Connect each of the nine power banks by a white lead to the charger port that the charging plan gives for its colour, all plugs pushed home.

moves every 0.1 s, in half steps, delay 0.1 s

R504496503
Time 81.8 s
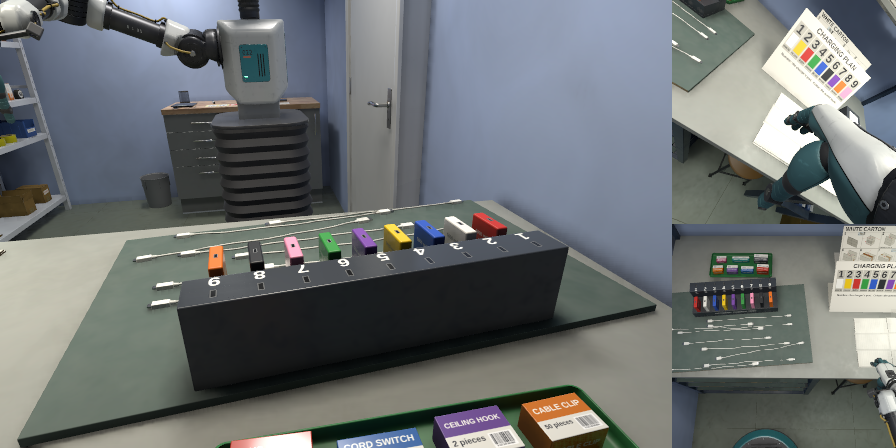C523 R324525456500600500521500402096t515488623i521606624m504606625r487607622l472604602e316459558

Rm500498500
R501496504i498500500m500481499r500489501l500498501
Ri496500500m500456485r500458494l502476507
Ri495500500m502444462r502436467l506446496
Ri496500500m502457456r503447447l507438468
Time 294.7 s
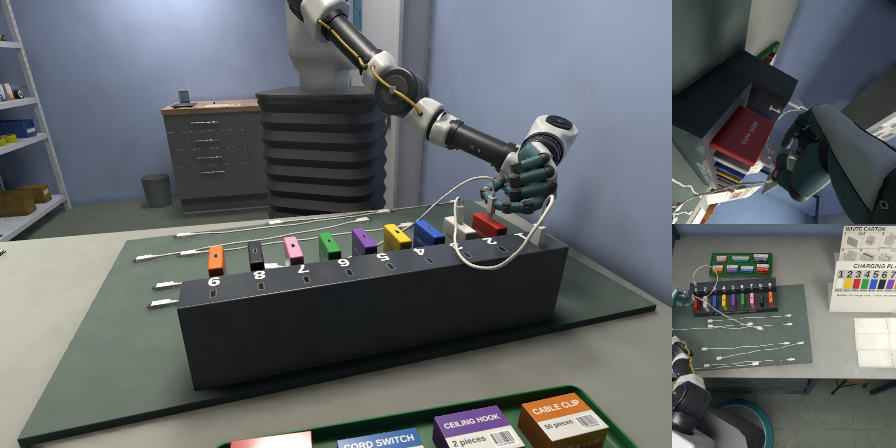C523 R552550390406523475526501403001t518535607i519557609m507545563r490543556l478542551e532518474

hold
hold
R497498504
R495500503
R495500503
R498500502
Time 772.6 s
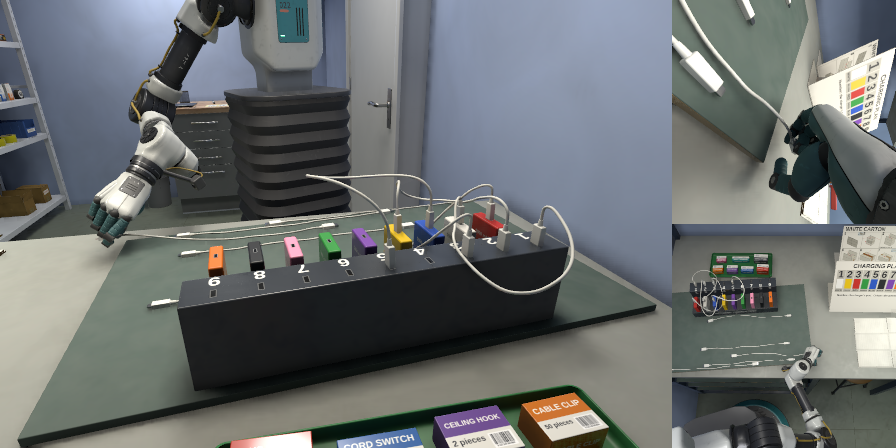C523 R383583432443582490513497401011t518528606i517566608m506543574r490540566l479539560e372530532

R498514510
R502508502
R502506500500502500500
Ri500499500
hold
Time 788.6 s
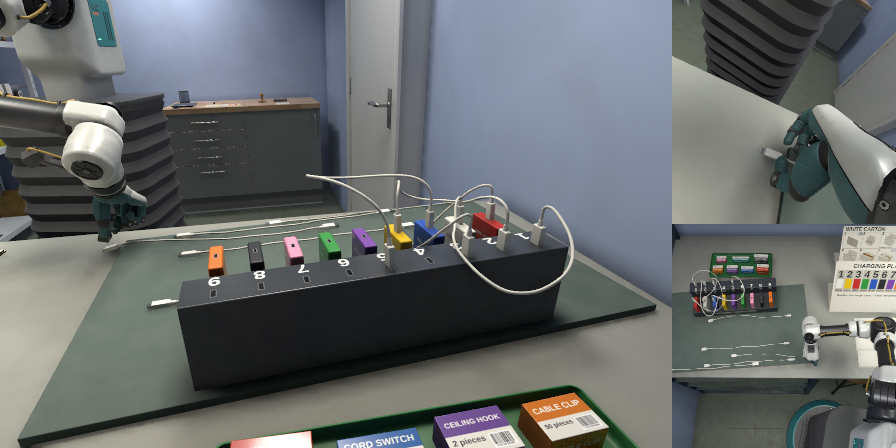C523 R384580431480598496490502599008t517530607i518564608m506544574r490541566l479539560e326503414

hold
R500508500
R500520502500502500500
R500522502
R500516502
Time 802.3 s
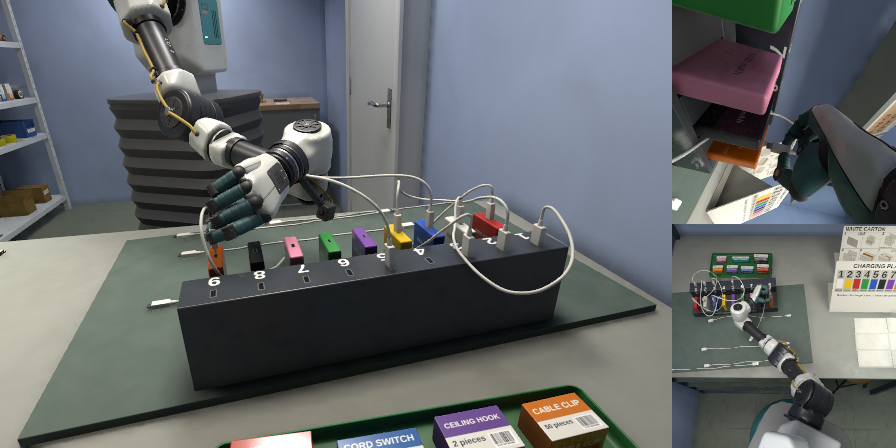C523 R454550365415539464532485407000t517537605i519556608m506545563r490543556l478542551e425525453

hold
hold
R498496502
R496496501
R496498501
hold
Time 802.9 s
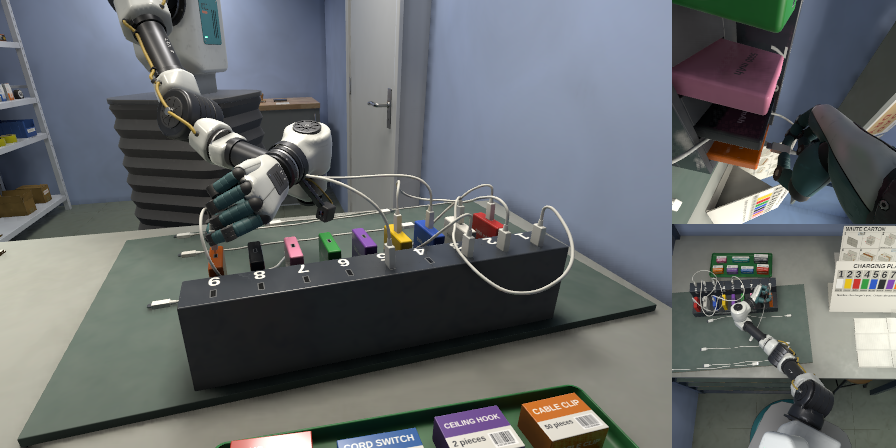C523 R454550364415539464532485407000t517537605i519556608m506545563r490543556l478542551e424525453

R497500504
R499500504
R499502504
hold
hold
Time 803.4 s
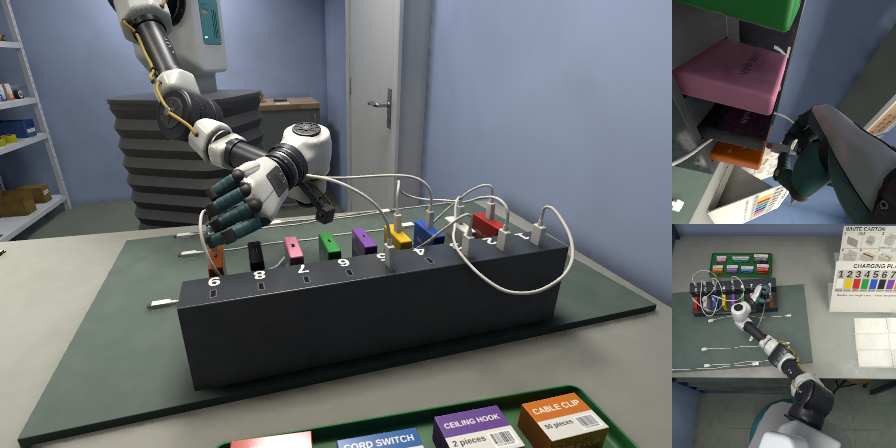C523 R454551364415539464532485407000t517537605i519556608m506545563r490543556l478542551e425525453

R498498502
hold
hold
hold
hold
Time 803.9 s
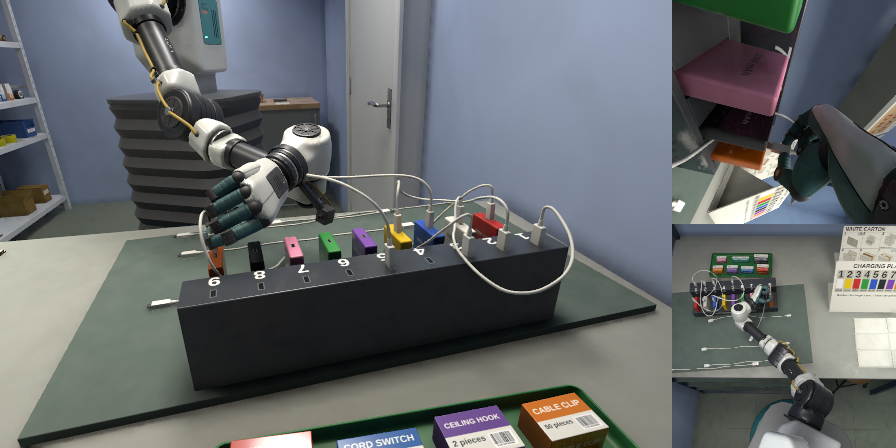C523 R454552364415540464532485407000t517537605i519556608m506545563r490543556l478542551e425525453

R497500504
hold
hold
R500500502
hold
R499500504
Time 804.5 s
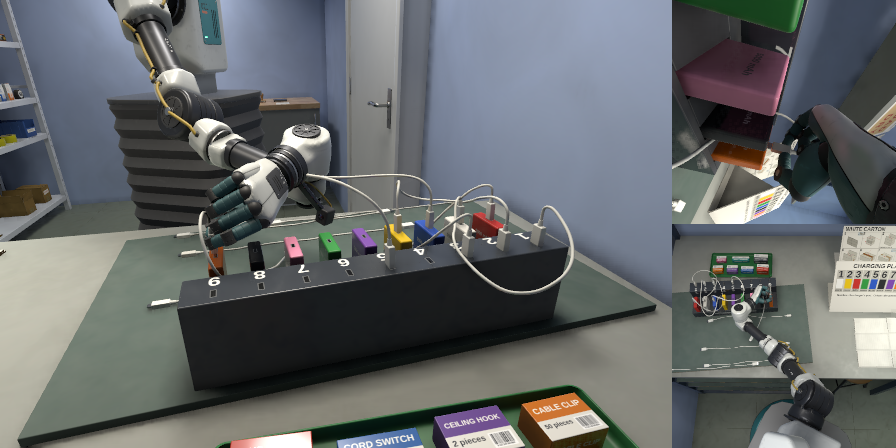C523 R454552364415540464532485407000t516537604i519556608m506545563r490543556l478542551e425525453

hold
R497500504
hold
hold
R497502504
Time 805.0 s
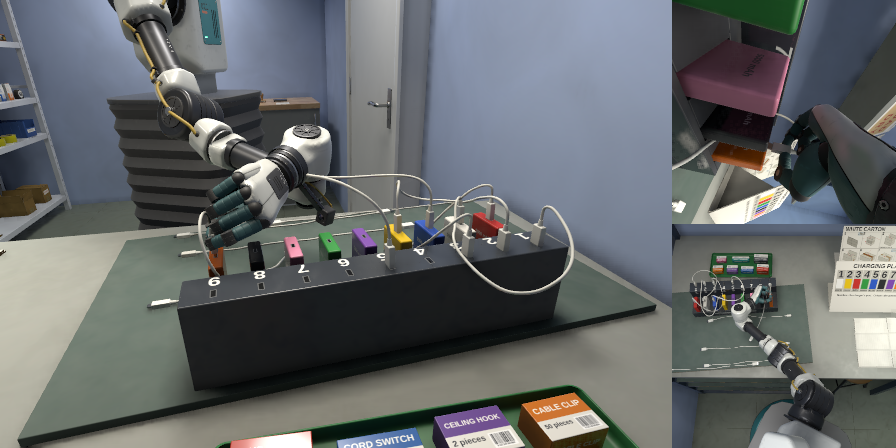C523 R454552364415540464532485407000t516537604i519556608m506545563r490543556l478542551e425525453

R497504504496500499500
R497506506494500499500
R499506506494500499500
R499506506494500499500
R497506504t505521488
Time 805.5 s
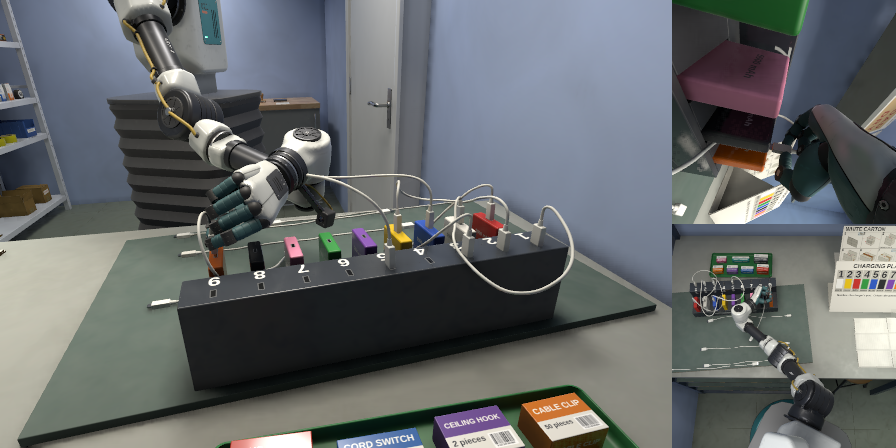C523 R454552364416539463532481407000t516538604i518557608m506545563r490543556l478542551e425525454

R497508504
hold
hold
hold
R499508506
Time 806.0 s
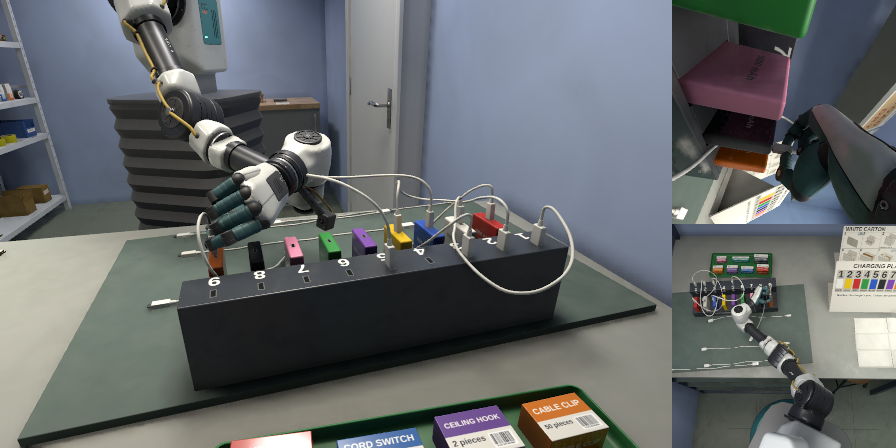C523 R454553364416539462532479408000t515538604i518557608m506545563r490543556l478542551e425525454

R497512506500500500500
R497512504498500500500
R497514504496500499500
hold
R497514506
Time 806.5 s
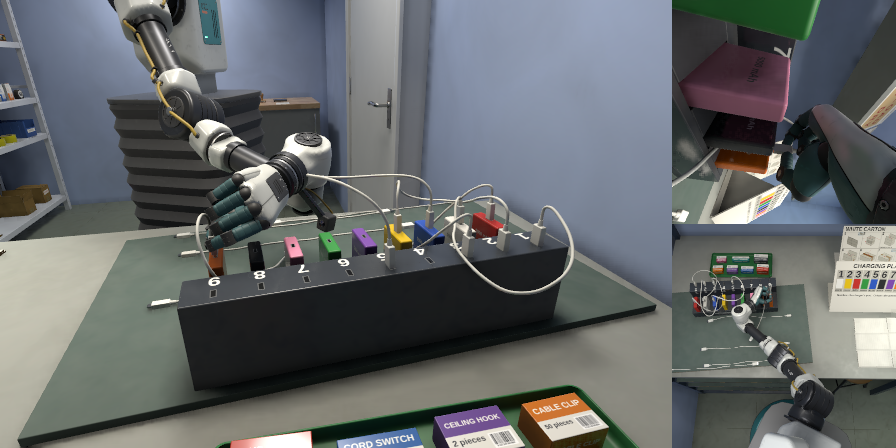C523 R454553364416539461531476408000t514538603i518557608m506545563r490543556l478542551e425525454

hold
R497512506
R497512506
hold
hold
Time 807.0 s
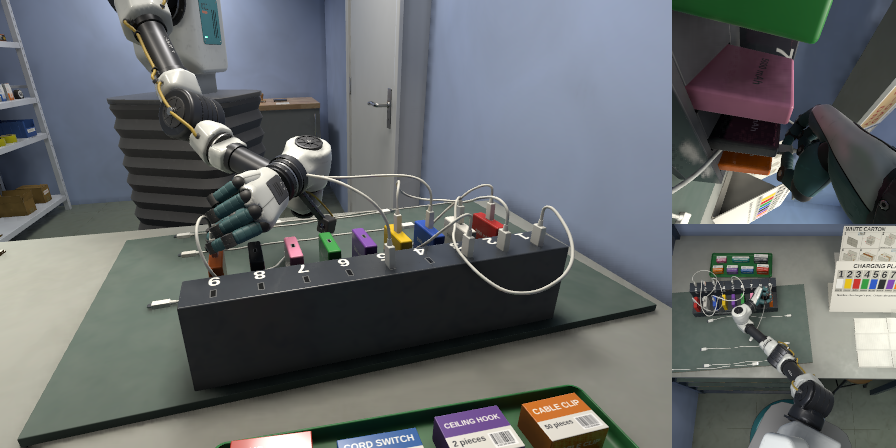C523 R454554364416539461531476408000t514538603i518557608m506545563r490543556l478542551e425525454

R499498504
R497500506
R497500506500500502500
R497498506
Rt506514493i504483488m500500502r500499502l500499501
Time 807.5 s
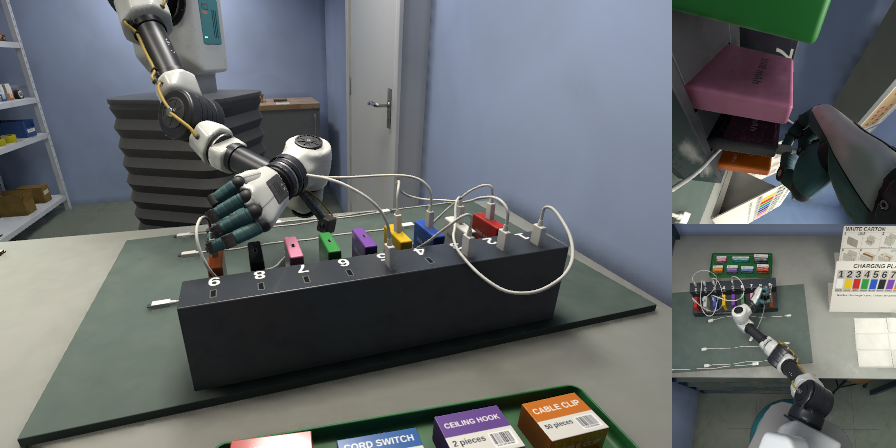C523 R454553364416539461532476408000t514538604i518557609m506545563r490543556l478542551e425525454

R497498506t504502501i501497496m500498507r500498506l501498505
Rt503493503i499507499m500499507r500497507l501498506
Rt502491503i499508499r500499508l501498507
Rt502491503i499508500m500500503
Rt501496500i500504500m500500502
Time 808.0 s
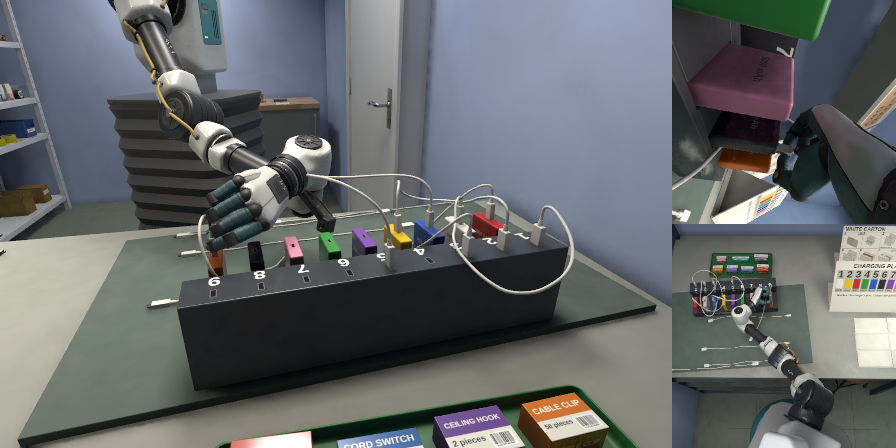C523 R454554364416538461532477408007t517531607i518563607m507544570r490540564l479539557e425526454

Ri500501500m500500504l500500501
Rt500501499i500499500r500500501l500500501
hold
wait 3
R498494502
hold
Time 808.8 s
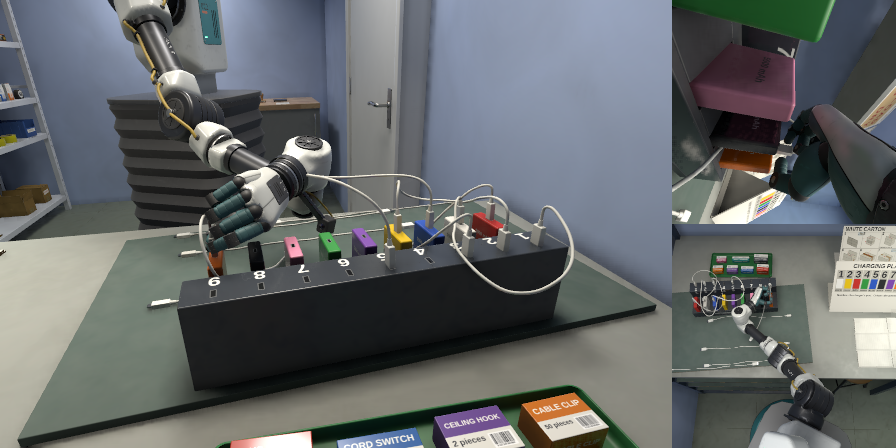C523 R454554364416538461532477408010t518529606i518565608m507543574r490540566l479539560e425525454

hold
hold
R505484507t500499500i500501500
R512468510
R524454515
R527448521501498496500
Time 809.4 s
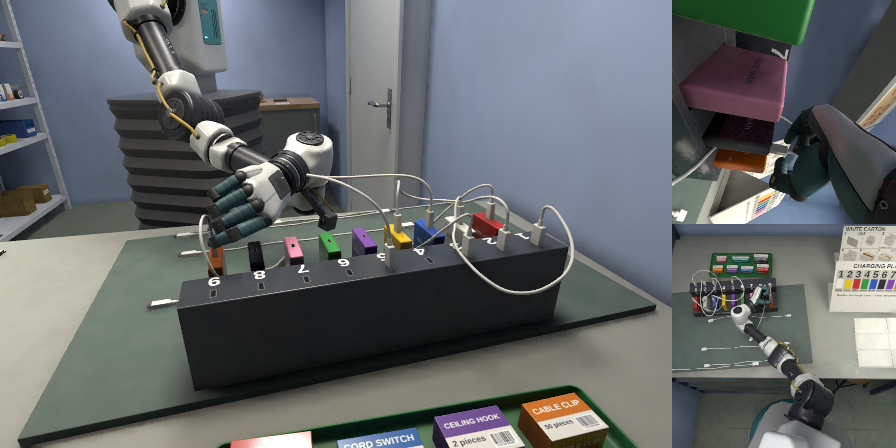C523 R455550365416538461532477408011t518528606i518566608m507543574r490540566l479539560e426525454

R523448541508494491500
R511458559517488487500
R501474573523482484500
R495486580528476483500
R497502583530470483500
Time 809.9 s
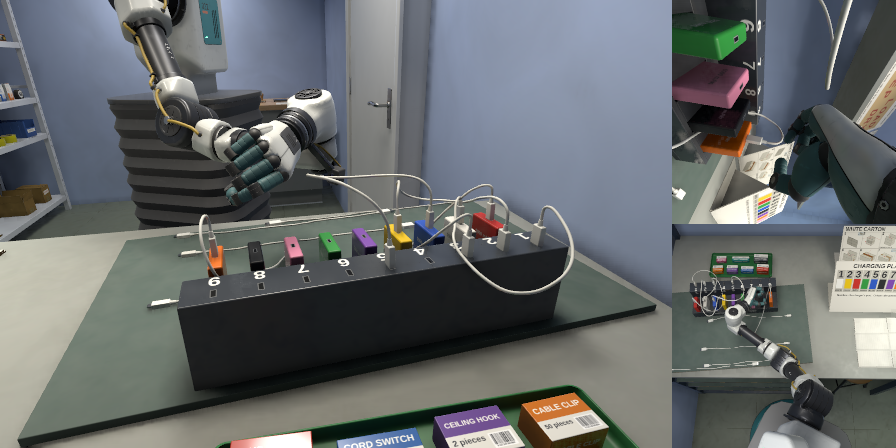C523 R460542378425551459539484409011t518528606i518566608m507543574r490540566l479539560e417532459

R501514584532466484500
R506528578534464482500
R513536570534462482500
R520546555532462482500
R524552543532464480500
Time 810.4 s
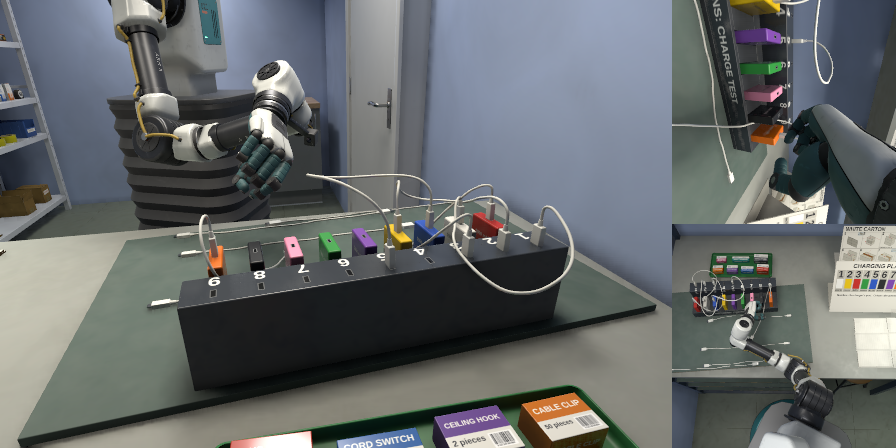C523 R462549396448573456565500424012t518528606i518566608m507543574r490540566l479539560e401539464

R526552533534464480500
R527548529534462480500
R525544527532462480500
R522540526533462478500
R516534532537466478500
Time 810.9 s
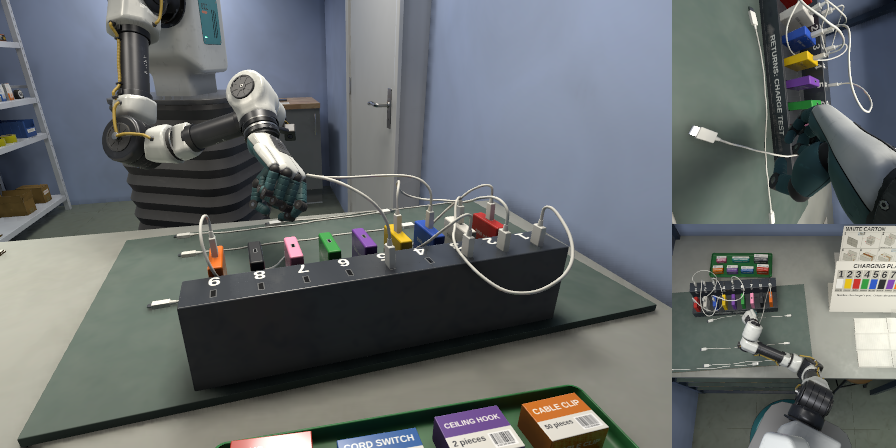C523 R470563405475591467586506450012t518528606i518566608m507543574r490540566l479539560e387536457

R513526539539468479500
R510518543536472480500
R506510542534478482500
R504504535527484487500
R503500529520490490500
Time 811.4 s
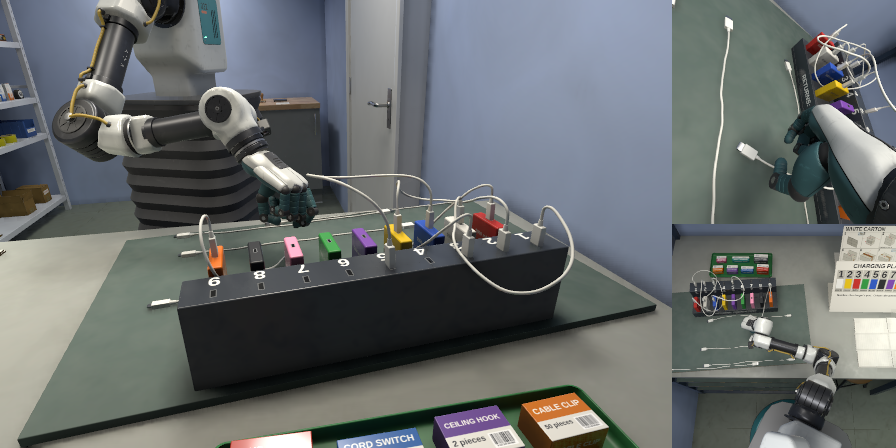C523 R473569415496600492596502474012t518528606i518566608m507543574r490540566l479539560e374526446

R503498519513494494500
hold
hold
R500498500
hold
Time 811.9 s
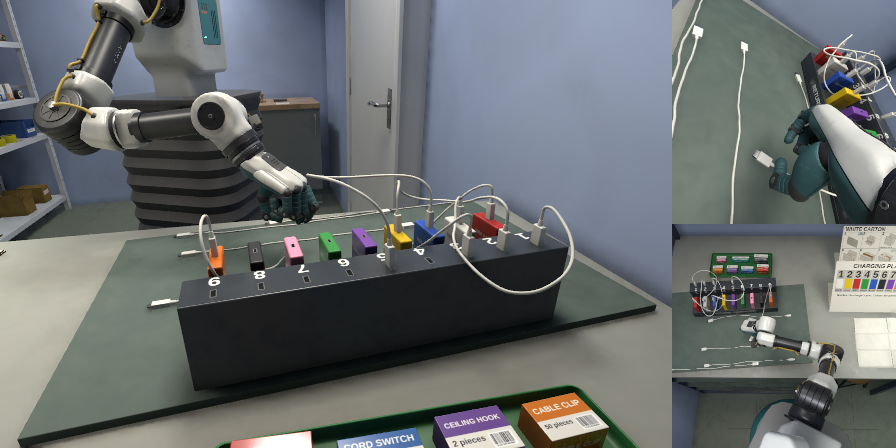C523 R474570418500600500597500477012t518528606i518566608m507543574r490540566l479539560e373524444

hold
hold
R502498500
R504498501
hold
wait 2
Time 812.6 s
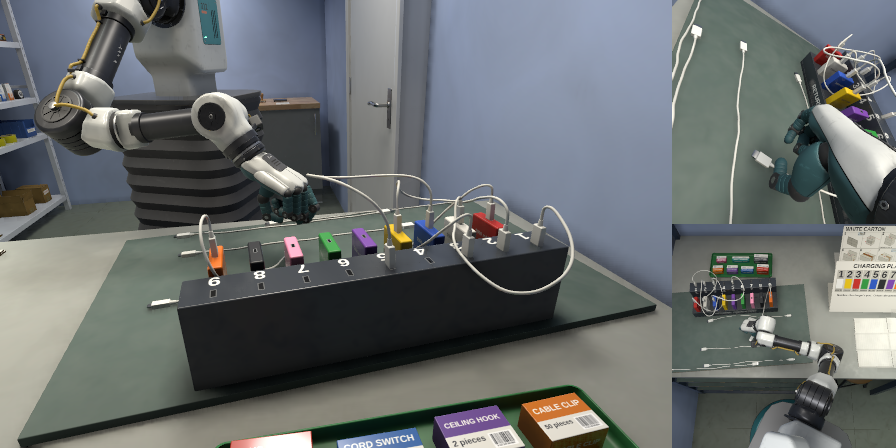C523 R474570418500600500597500477012t518528606i518566608m507543574r490540566l479539560e373525444

R500504502507500497500
R500510500515500495500
R498516498521502494500
R498518498526502493500
R498522498532502492500
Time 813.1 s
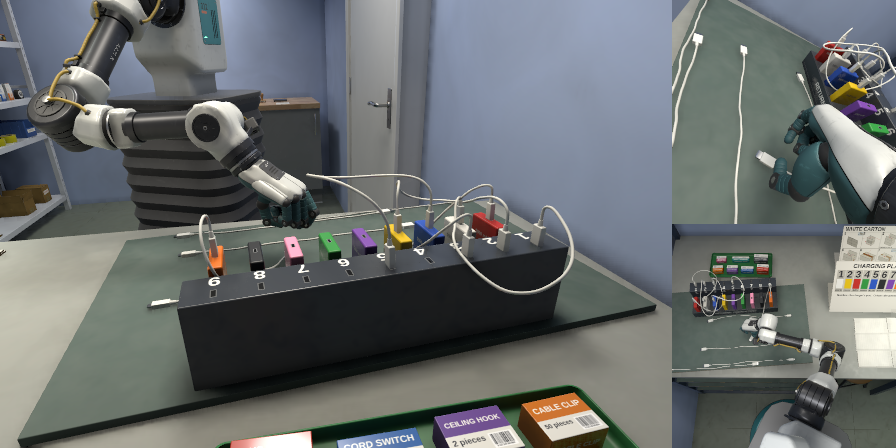C523 R474573418504599513597499477012t518528606i518566608m507543574r490540566l479539560e372521441

R498524498534504490500
R499526496534504490500
R497526495532504490500
R498526498528502491500
R500526500520502493500
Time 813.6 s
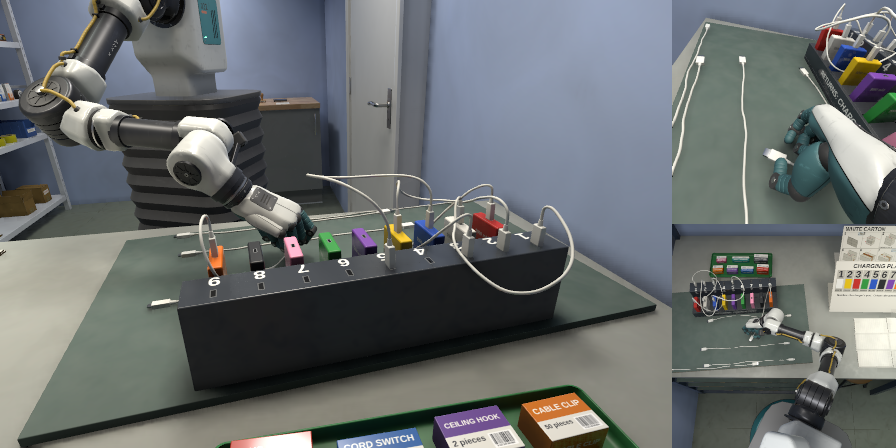C523 R473580418513591540596498474012t518528606i518566608m507543574r490540566l479539560e373519438

R502522502511502496500
R500518502
R500512502
R500506502
hold
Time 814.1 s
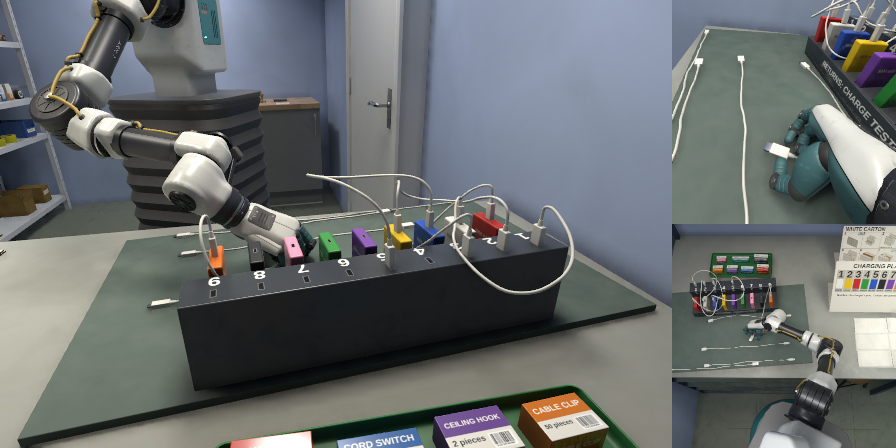C523 R474585418515588545596498473012t518528606i518566608m507543574r490540566l479539560e375521440

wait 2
Rt500501500
Rt500504499i501496499m500500499r500500499l500500499
Rt500509497i501491497m500500497r500500497l501500497
Rt501514494i502487494
Rt500498501i500502501m500500501r500500501l500500501
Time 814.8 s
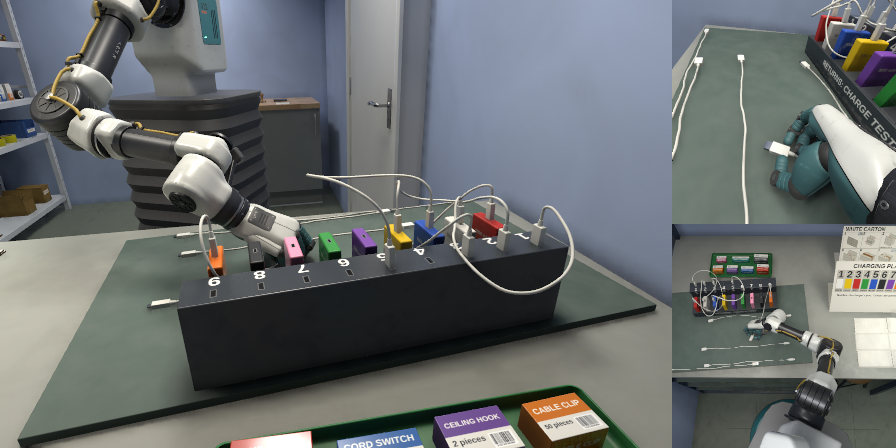C523 R474585418515588545596498473004t518533605i518561606m507543572r490540564l479539557e375521440

Ri499504502l500500502
Rt499496502
hold
Rt499498501
Ri500499500
